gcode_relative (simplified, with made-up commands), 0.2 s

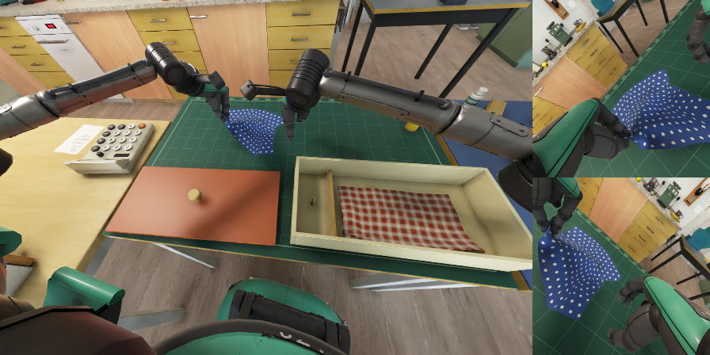R 581 92 70, -2 0 -100, 97 25 -2, 44, tips 15 17 124, 24 76 125, 6 76 125, -10 40 66, -21 39 60. L 599 304 70, -1 1 -100, -99 14 1, 0, tips 13 -39 125, 21 -49 125, 6 -46 125, -11 -43 56, -22 -42 51. Base. Camera 187 23 422, 52 21 -83, 27 -96 -7

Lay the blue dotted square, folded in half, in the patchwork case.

T1 G91 G1 X0.0 Y0.0 Z0.0 A0.0 B0.0 C0.0 S44.5
T2 G91 G1 X-0.1 Y2.0 Z10.9
